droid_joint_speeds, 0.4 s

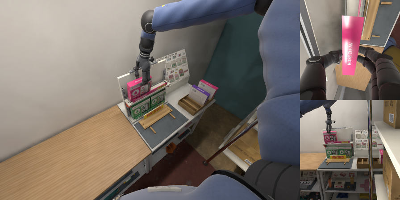R joints 116 32 -115 106 -61 16 -41, 780 -85 1277, 8 20 -98, -89 -43 -16, 38, tips 0 -31 176, 15 30 178, -15 30 178. Torso joints 927. Base. Camera 138 -23 1743, 68 -14 -72, -20 -98 0

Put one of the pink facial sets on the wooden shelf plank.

[0.01, -0.01, -0.02, 0.00, 0.02, 0.01, 0.00, 0.71, 0.000, -0.057, 0.016, 0.000, 0.047, 0.011, 0.000, 0.047, 0.013, 0.000, 0.000, 0.000, 0.000]
